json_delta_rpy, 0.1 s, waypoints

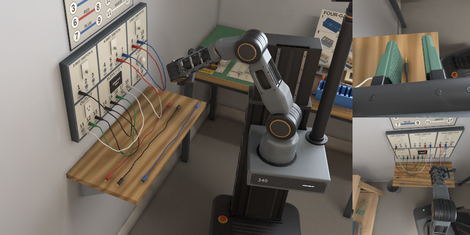R -220 -395 180, -78 18 -60, 20 98 2, 30. Base. Camera 1388 -236 1213, -78 -10 -62, -15 99 3

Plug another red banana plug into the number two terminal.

{"arm": {"position": {"x": -6.4, "y": -43.6, "z": -84.7}, "rotation": {"roll": 0.7, "pitch": 1.9, "yaw": -2.5}}}
